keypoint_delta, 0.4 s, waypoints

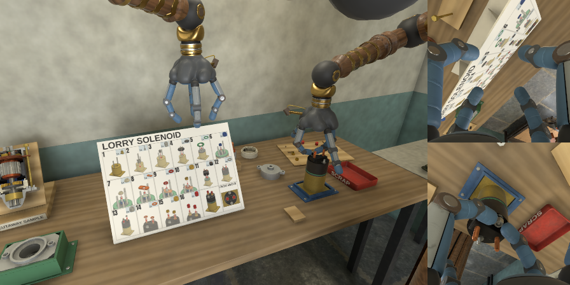R 348 428 781, 1 100 0, 98 -1 21, 14, tips 0 -16 162, 142 0 161, 1 17 163, -140 0 163. L -63 250 713, 0 100 0, 99 0 16, 83, tips 0 51 179, 52 0 179, 0 -51 178, -52 0 179. Base. Camera 569, -1 43 90, 100 3 0

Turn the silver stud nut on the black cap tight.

R503499503508500480480502510t500503501i504500497m499496500r494500495 L501500500503501501494500499i499500500m500500500r500500500 B500500500
